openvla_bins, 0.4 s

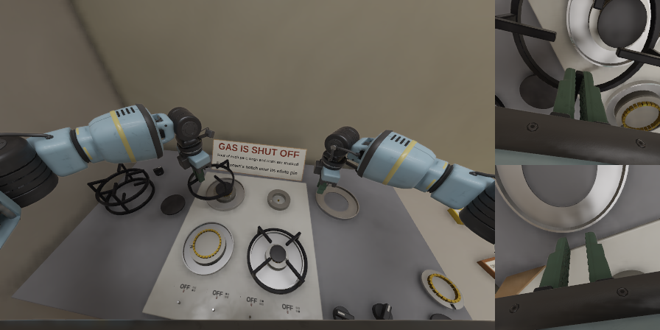R 270 84 623, 1 73 68, -30 65 -69, 20. L -166 42 586, 0 72 69, 71 48 -51, 7. Base. Head 0 44. Camera 553, 0 -73 -69

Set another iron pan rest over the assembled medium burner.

128 128 128 128 128 128 46 128 128 128 128 128 128 1 102 163 97 128 128
